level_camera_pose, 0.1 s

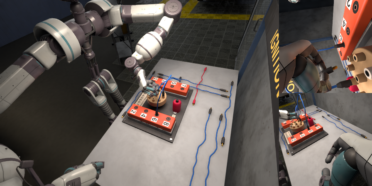R -280 561 185, -26 80 53, 96 18 20, 6, tips 24 39 133, 26 77 135, 8 54 93. L 39 622 623, 87 43 -23, 21 8 97, 0, tips 26 -46 133, 27 -73 135, 9 -56 78. Base. Camera 807, -10 70 70, 99 14 0
R430640296474580553596518520006t500500500i500500500m500500500 L510655406587543477521508597000t500500500i500500500m500500500 B500500500

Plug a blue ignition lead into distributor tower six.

L511656406590534474523512597000t503474484i507528480
